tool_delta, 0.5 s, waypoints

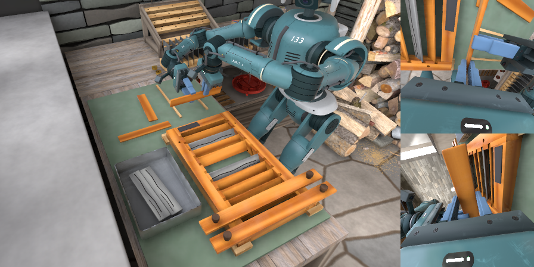R -34 579 889, 45 31 -84, -14 95 27, 39. L 19 565 901, -14 95 28, -44 -31 84, 7. Base. Camera 1544, 0 66 76, 100 0 0

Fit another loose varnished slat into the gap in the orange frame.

R500500500500500499521 L500500500501501500493 B500500500
